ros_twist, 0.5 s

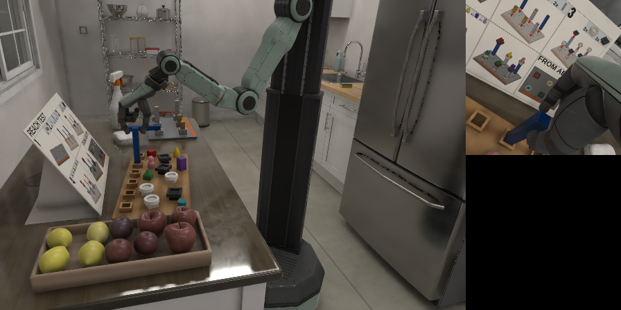R 572 -397 1068, 0 0 -100, 54 -84 0, 19, tips 20 29 149, 20 82 150, 8 52 90, -14 48 80. Base. Camera 1481 362 1462, -85 -36 -39, -40 91 4

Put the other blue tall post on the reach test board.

twist: {linear: {x: 0.000, y: 0.000, z: -0.002}, angular: {x: 0.00, y: 0.00, z: 0.00}}
gripper: {position: 0.007}
thumb: {thumb_x: -0.001, thumb_y: 0.014, thumb_z: 0.000}
index: {index_x: 0.001, index_y: -0.015, index_z: 0.000}
middle: {middle_x: 0.000, middle_y: 0.000, middle_z: 0.000}
ring: {ring_x: 0.000, ring_y: 0.000, ring_z: 0.000}
cmd_vel: {linear: {x: 0.000, y: 0.000}, angular: {z: 0.000}}
